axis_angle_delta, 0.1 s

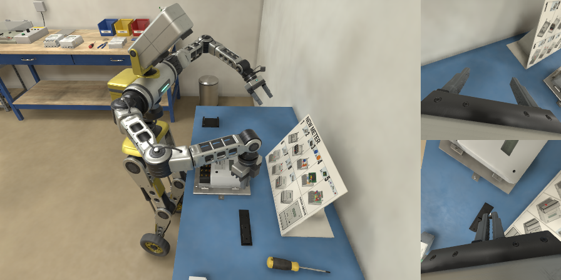R 533 -268 1018, 1 -1 -100, 50 87 0, 8. L 533 304 1062, 69 -32 -65, -42 -91 0, 90. Base. Camera 589 -891 1737, -22 74 -64, 96 29 0

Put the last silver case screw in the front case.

right position: -1.5 5.0 0.6; rotation: 0.06 0.06 1.00 7.5; gripper: 0.0
left position: 0.0 0.0 0.0
base: 0.0 0.0 0.0
